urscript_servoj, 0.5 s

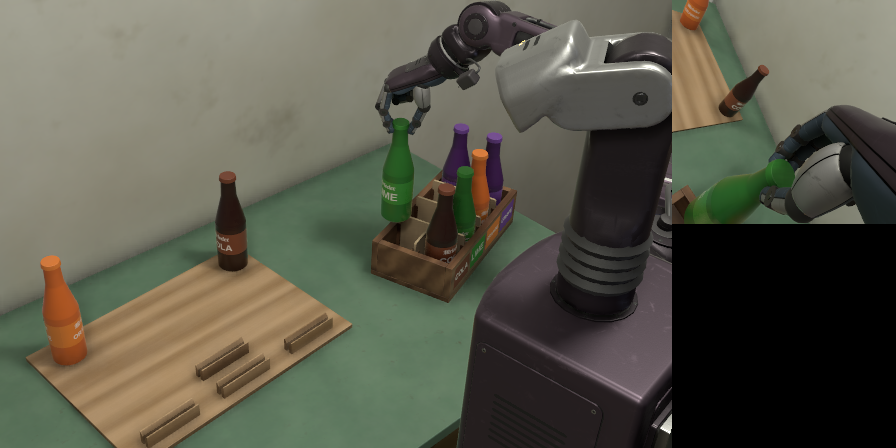R joints 102 72 -97 77 107 -57 -27, 547 -401 262, 7 -1 -100, 88 46 6, 15, tips 13 25 104, 20 54 105, 5 53 105, -9 36 47, -18 36 42. Torso joints 696. Base. Camera -159 553 915, 54 -62 -58, -75 -66 1
servoj([1.7794, 1.2513, -1.6856, 1.3407, 1.8755, -1.0025, -0.4735])
rq_move(206)
set_thumb([0.013, 0.025, 0.104])
set_index([0.020, 0.054, 0.105])
set_middle([0.005, 0.053, 0.105])
set_ring([-0.009, 0.036, 0.047])
set_little([-0.018, 0.036, 0.042])
set_torso([0.696])
set_base([0.000, 0.000, 0.0000])

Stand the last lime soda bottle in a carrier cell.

servoj([1.7450, 1.2726, -1.6282, 1.1455, 1.9580, -1.0877, -0.6919])
rq_move(254)
set_thumb([0.016, 0.046, 0.097])
set_index([0.018, 0.041, 0.101])
set_middle([0.005, 0.044, 0.101])
set_ring([-0.009, 0.035, 0.047])
set_little([-0.018, 0.035, 0.043])
